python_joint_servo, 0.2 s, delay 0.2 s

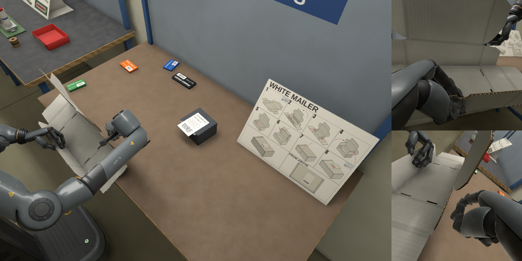R joints 17 49 -26 83 -91 71 102, 492 -201 959, 1 1 -100, 9 100 1, 0, tips 36 77 94, 30 110 121, 6 41 64, -13 38 59. L joints -42 14 -40 108 0 5 33, 310 2 880, 30 -69 -66, -94 -8 -34, 0, tips 16 -35 123, 23 -47 124, 6 -52 124, -13 -54 119. Torso joints 816. Base. Camera 284 -877 1811, 42 46 -78, 74 -68 0
right.servo_j([0.303, 0.855, -0.446, 1.452, -1.590, 1.235, 1.788])
right.gripper.move(0.000)
right.move_thumb(0.036, 0.077, 0.094)
right.move_index(0.030, 0.110, 0.121)
right.move_middle(0.006, 0.041, 0.064)
right.move_ring(-0.013, 0.038, 0.059)
left.servo_j([-0.732, 0.251, -0.703, 1.891, -0.003, 0.079, 0.569])
left.gripper.move(0.000)
left.move_thumb(0.016, -0.035, 0.123)
left.move_index(0.023, -0.047, 0.124)
left.move_middle(0.006, -0.052, 0.124)
left.move_ring(-0.013, -0.054, 0.119)
torso.move(0.816)
base.move(0.000, 0.000, 0.000)

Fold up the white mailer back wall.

right.servo_j([0.350, 0.799, -0.528, 1.535, -1.658, 1.216, 1.969])
right.move_index(0.029, 0.110, 0.120)
left.servo_j([-0.730, 0.252, -0.703, 1.889, 0.002, 0.079, 0.574])
left.move_thumb(0.024, -0.070, 0.106)
left.move_index(0.021, -0.022, 0.108)
left.move_middle(0.006, -0.049, 0.123)
left.move_ring(-0.013, -0.048, 0.117)
